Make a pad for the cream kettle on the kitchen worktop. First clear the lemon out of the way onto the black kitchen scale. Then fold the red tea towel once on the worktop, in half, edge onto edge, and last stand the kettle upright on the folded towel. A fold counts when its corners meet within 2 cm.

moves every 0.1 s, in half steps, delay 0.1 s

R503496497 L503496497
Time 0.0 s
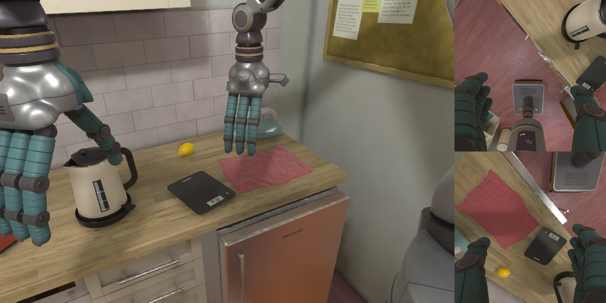C528 R516600473501600500471500404202t500381732i537616735m500616735r463616735e583442417 L425575366500600501529500596201t500620732i537383734m500383734r463383734e505454294

Ri500504499r500504499 L502496496
Ri500517493r500517493
Ri500527487r500527487
Ri500531483r500531483
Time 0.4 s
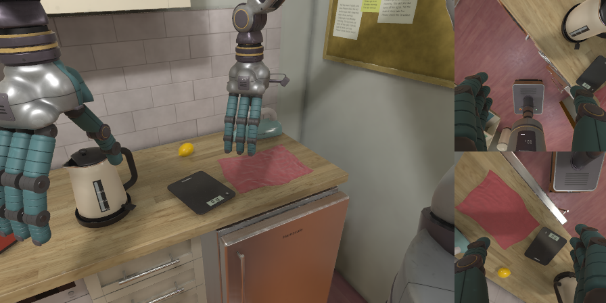C528 R516600473501600500471500404202t500381732i537627731m500616735r463627731e584442417 L425575366500600500529500596201t500620732i537383734m500383734r463383734e505454294

Ri500522486r500522486
Ri500520485r500520485
Ri500513489r500513489
hold
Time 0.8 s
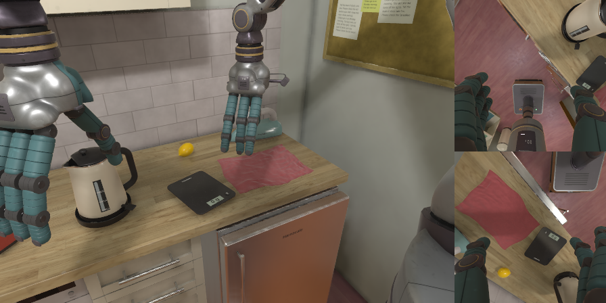C528 R516600473501600500471500404202t500380732i537659711m500616735r463659711e584442417 L425575366500600500529500596201t500620732i537383734m500383734r463383734e505454294

Rt500501500i500503497r500503497
R499496499500504503500t500506500m500494500
R496498501498508504500t500511500m500489500
R493500507496518507500t500511500m500489500
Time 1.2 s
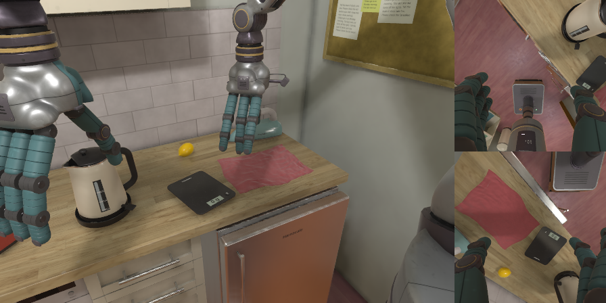C528 R515600474500600499470499405199t500385732i537664707m500612735r463664707e584442417 L425575366500600500529500596201t500620732i537383734m500383734r463383734e505454294

R486504511494530511500t500509499m500489499
R481506518493540515500t500507499m500489499
R478508521490548518500t500506500m500489500
R475508523490552521500t500507500m500488500
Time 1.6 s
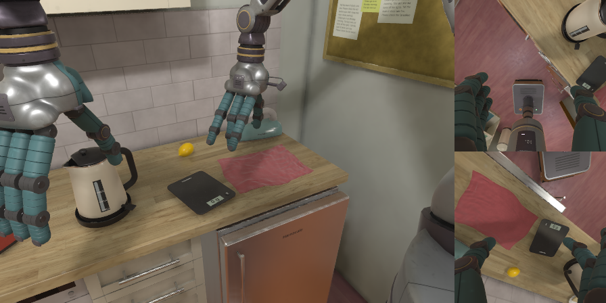C528 R512601477492600496449492414172t500396732i537664707m500596734r463664707e584444419 L425575366500600500529500596201t500620732i537383734m500383734r463383734e505454294

R474510522488554522500t500508500m500487500
R473510520489552524500t500508500m500488500
R474510519489552524500t500508500m500488500
R474510519491552522500t500508499m500488500
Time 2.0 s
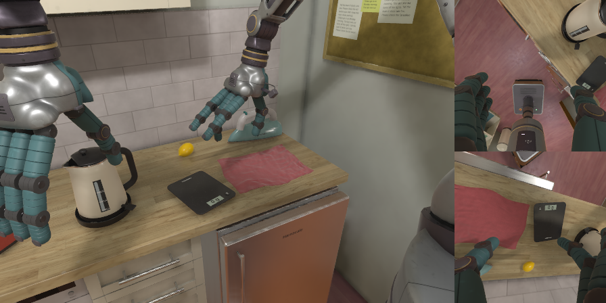C528 R505604482475597494423477441148t500405732i537664707m500581734r463664707e585446423 L425575366500600500529500596201t500620732i537383734m500383734r463383734e505454294

R474510519490554521500t500509499m500488500
R473508520489552524500t500510500m500488500
R474508519489552524500t500510500m500488500
R474510519489552524500t500510500m500490500
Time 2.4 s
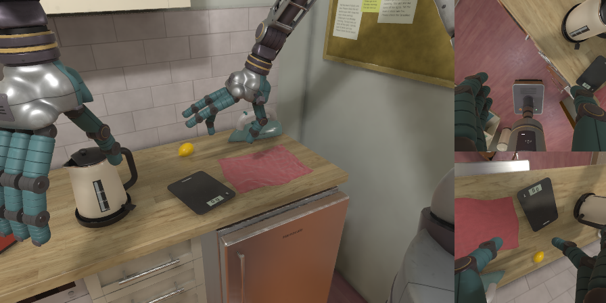C528 R499607486460592499411461475122t500416732i537664707m500566734r463664707e587448426 L425575366500600500529500596201t500620732i537383734m500383734r463383734e505454294

R473510518491554522500t500511500m500495500
R473510518491554522500t500511500m500497500
R471510516491552522500t500510500
R477508514491544520500t500511500
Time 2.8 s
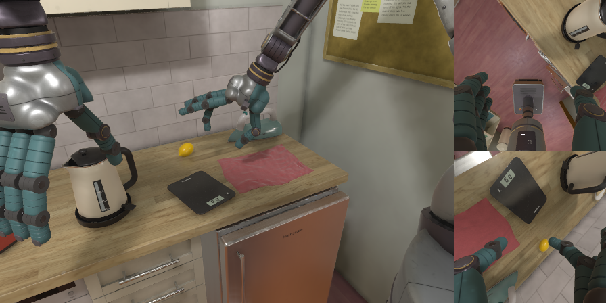C528 R493610491449585510416448513103t500428732i537664707m500559734r463664707e590450430 L425575366500600500529500596201t500620732i537383734m500383734r463383734e505454294

R486504508494530514500t500501500m500498500e516522526
R490498507497520511500t500505500i500496504m500488499r500496504e516518523
R490498504497516508500t500503500i500501500m500499500r500501500e520522527
R491502503497518508500t500505500e533530538
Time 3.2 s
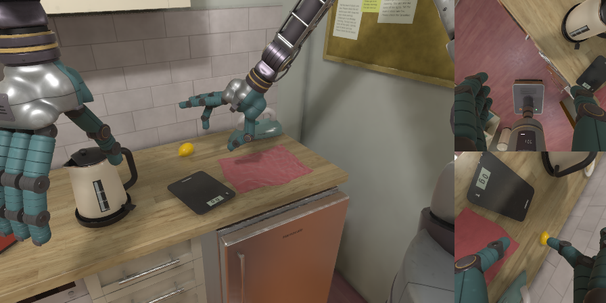C528 R489611494445581518426442533090t500434732i537663708m500552734r463663708e594453434 L425575366500600500529500596201t500620732i537383734m500383734r463383734e505454294

R491502503497518508500t500505500e547538544
R493504501496516507500m500503500e557548551
R494500506497514508500t500502500e562554554
R493498504497514508500e559556551
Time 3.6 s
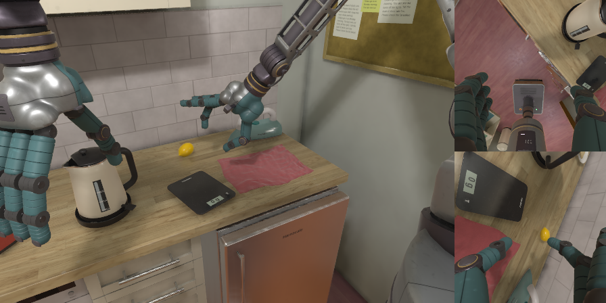C528 R487613495445580523433441544090t500439732i537663707m500557734r463663707e602459441 L425575366500600500529500596201t500620732i537383734m500383734r463383734e505454294

R490496507498516510500e554558548
R491498505497518508500e543556542
R490498504497516508500e532550536
R489502505495520510500e529556539
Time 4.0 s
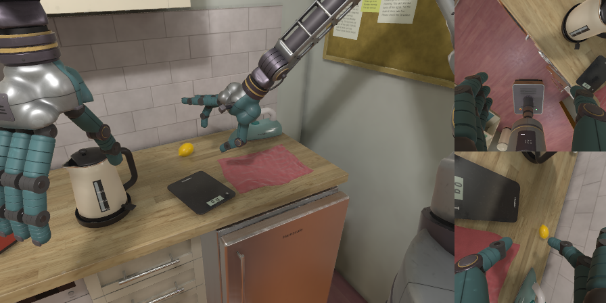C528 R485613497444578528441439553090t500439732i537663708m500558734r463663708e612467448 L425575366500600500529500596201t500620732i537383734m500383734r463383734e505454294

R481508509494532514500e534584553
R473510515491546520500
R470510518491552522500
R467508518491554522500e501616557
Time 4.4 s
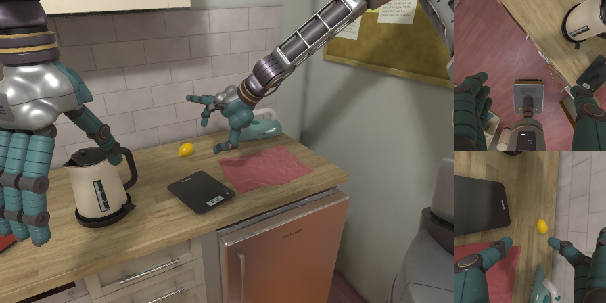C528 R481615500445574538463438569091t500439732i537663708m500558734r463663708e618481457 L425575366500600500529500596201t500620732i537383734m500383734r463383734e505454294

R467510518491554522500
R466512516491552522500
R466514516491552522500e451598535
R464512515491552522500e440594530
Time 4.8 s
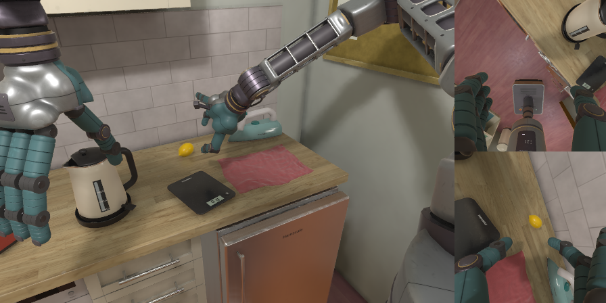C528 R475618505452570552502441581091t500439732i537663708m500558734r463663708e616500466 L425575366500600500529500596201t500620732i537383734m500383734r463383734e505454294

R466514516491554520500e430586522
R464512517491552520500e423580515 L503498497
R463512516491552520500e418576509
R464510517491552520500e415570503
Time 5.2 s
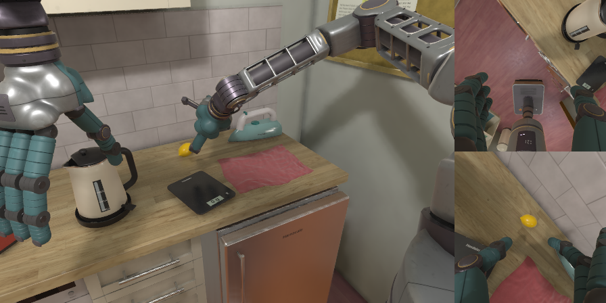C528 R468620510464569563541451577091t500439732i537663708m500558734r463663708e604517471 L425575367500600500529500596201t500620732i537383734m500383734r463383734e505454294

R463512516491554520500e410568498
R463512516491554520500e410564492
R463510516491552520500e407560486
R464510517491552520500e404556480
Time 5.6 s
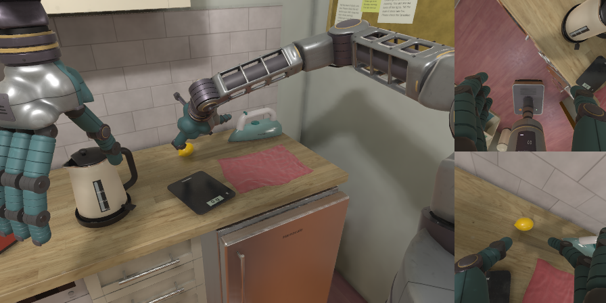C528 R461623515480570568573465558091t500439732i537663708m500558734r463663708e588529471 L425575367499600500529500596201t500620732i537383734m500383734r463383734e505454294

R464508517491552520500e406554476
R463508519491552520500e406550471
R464508520491552520500e403546465
R464510520491552520500e405544461 Le493514507
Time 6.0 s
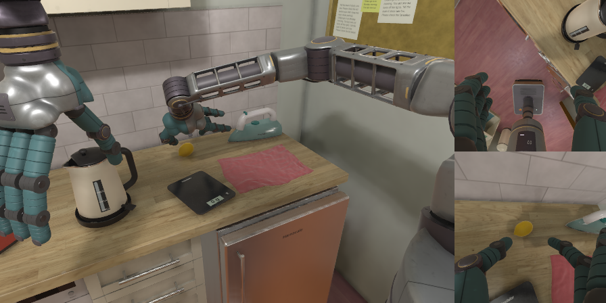C528 R455626520496574567594480527091t500439732i537663708m500558734r463663708e571539466 L425575367499600500529500596201t500620732i537383734m500383734r463383734e505454294

R464506520492550521500e404540456
R467510518492548518500
R468502519495544518500
R474502513495536515500
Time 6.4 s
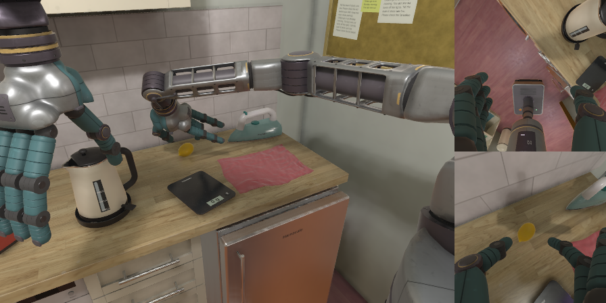C528 R448629525511580559599493491091t500439732i537663708m500558734r463663708e552547458 L425575367499600501529500596201t500620732i537383734m500383734r463383734e505453294

R480500508498524513500
R487496504503512509500
hold
R499494499504498502500
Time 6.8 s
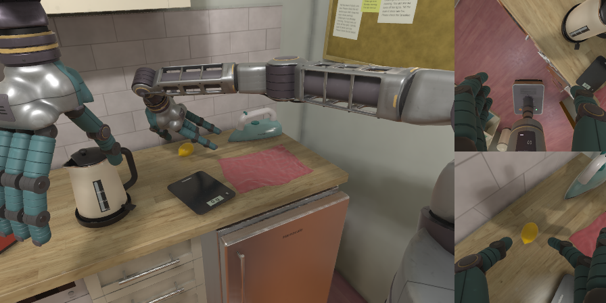C528 R445630527515583554597499474091t500439732i537663708m500558734r463663708e541548451 L425575367500600500529500596201t500620732i537383734m500383734r463383734e505453294

hold
hold
R500494497
hold
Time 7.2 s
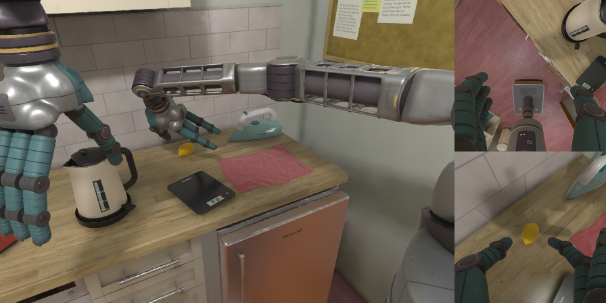C528 R445630527514582556597500475091t500439732i537663708m500558734r463663708e541549451 L425575366500600500529500596201t500620732i537383734m500383734r463383734e505454294

R503496497t500503500i500501499m500497500r500501499
R503504500i500500499m500495500r500500499
R504514504t500501500i500501499m500499500r500501499
R504530513t500503500i500502498m500497500r500502498
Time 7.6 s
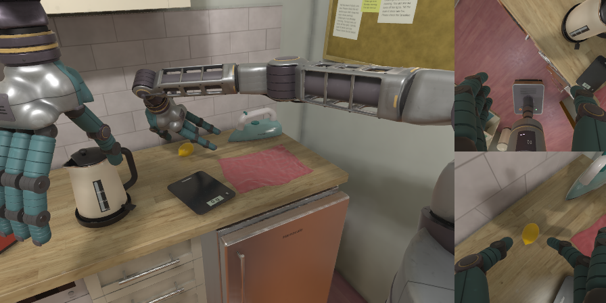C528 R445631527514582556597500475086t500441732i537660710m500555734r463660710e541549451 L425575367500600500529500596201t500620732i537383734m500383734r463383734e505454294

R507542519t500501500m500501500
R508546523i500505495r500505495
R507542521m500501500
R507536521
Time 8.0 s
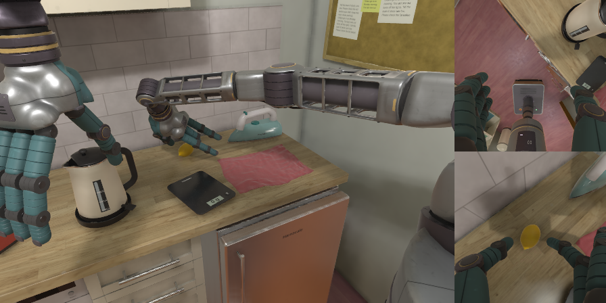C528 R446640532515582555597499475085t500442732i537660710m500555734r463660710e540553449 L425575367500600500529500596201t500620732i537383734m500383734r463383734e505454294

R507532519i500506495r500506495
R508524514 L502496496
R505514509i500503497r500503497
hold
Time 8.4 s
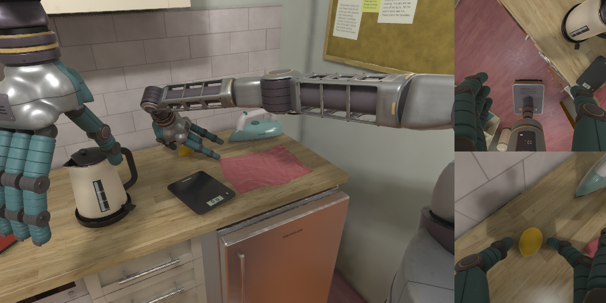C528 R447647536515582555597499475085t500442732i537665706m500555734r463665706e538557447 L425575367500600500529500596201t500620732i537383734m500383734r463383734e505453294

hold
hold
hold
hold
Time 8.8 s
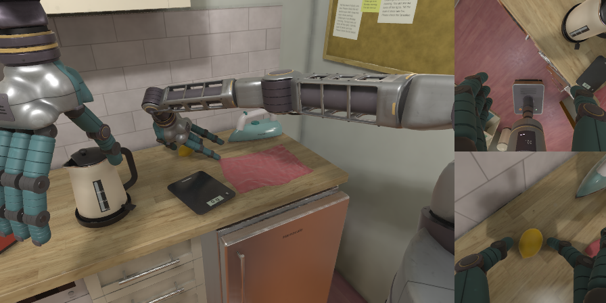C528 R447648536514582556597500475085t500442732i537664707m500555734r463664707e538557448 L425575366500600500529500596201t500620732i537383734m500383734r463383734e505454294

hold
hold
R503490494
hold
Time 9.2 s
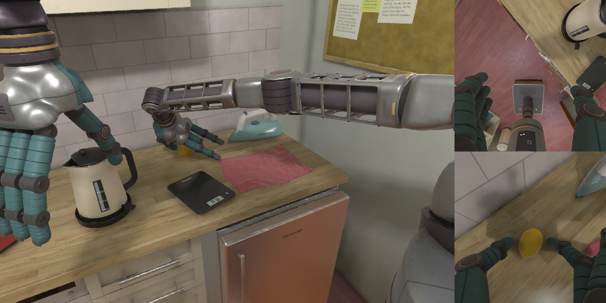C528 R447648537514582556597500475085t500442732i537664707m500555734r463664707e538557448 L425575366500600500529500596201t500620732i537383734m500383734r463383734e505454294

R503490494
hold
hold
hold
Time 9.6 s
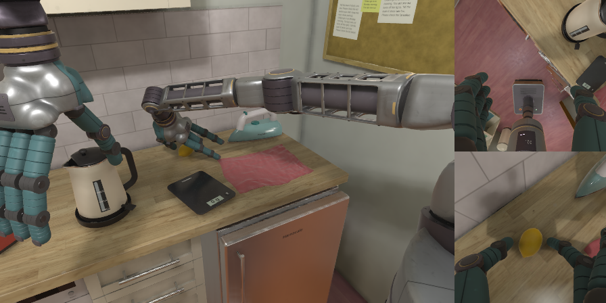C528 R447647536514582556597500475085t500442732i537664707m500555734r463664707e539557448 L425575366500600500529500596201t500620732i537383734m500383734r463383734e505454294

Rt500506500m500495500
Rt500511500m500489500
Rt500512500m500488500
Rt500512500m500488500
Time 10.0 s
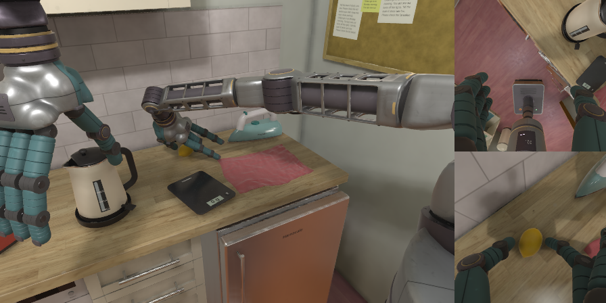C528 R447647536514582556597500475071t500449732i537664707m500548734r463664707e539557448 L425575366500600500529500596201t500620732i537383734m500383734r463383734e505454294

Rt500512500m500488500
Rt500513500m500488500
Rt500502499m500497499
Rt500504498i500494505m500491497r500494505
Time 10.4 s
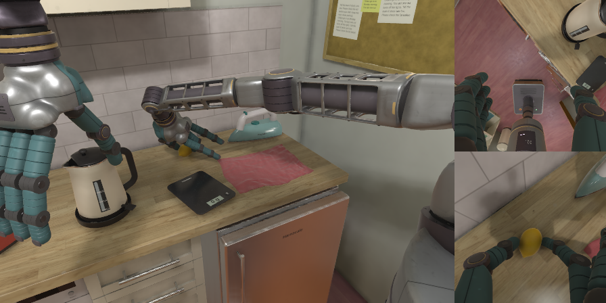C528 R447647536514582556597500475054t500459733i537664707m500541736r463664707e539557448 L425575366500600500529500596201t500620732i537383734m500383734r463383734e505454294

Rt500507497i500490508m500484495r500490508
Rt500510497i500490508m500483495r500490508
Rt500511497i500490508m500482495r500490508
Rt500511497i500490507r500490507
